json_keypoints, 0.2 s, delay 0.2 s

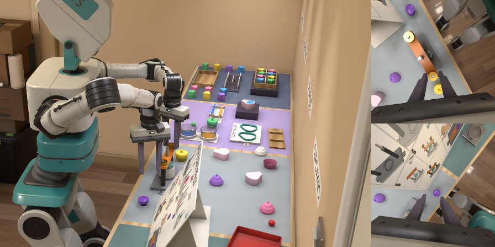R 353 -160 148, 0 0 -100, -96 -30 0, 46. L 415 92 121, 0 0 -100, -85 52 0, 37. Base. Camera 475 -1741 1049, 0 91 -42, 100 2 4
{"right": {"points": [352.7, -160.2, 268.1, 384.5, -150.2, 148.2, 321.1, -169.9, 148.1]}, "left": {"points": [414.9, 92.3, 240.9, 390.6, 106.9, 120.9, 439.3, 77.3, 120.9]}, "base": [0.0, 0.0, 0.000]}

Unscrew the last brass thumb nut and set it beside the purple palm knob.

{"right": {"points": [352.6, -160.3, 268.0, 384.4, -150.3, 148.1, 321.0, -170.0, 148.0]}, "left": {"points": [415.0, 92.3, 240.9, 411.5, 120.4, 120.9, 418.4, 63.8, 121.0]}, "base": [0.0, -0.1, 0.000]}
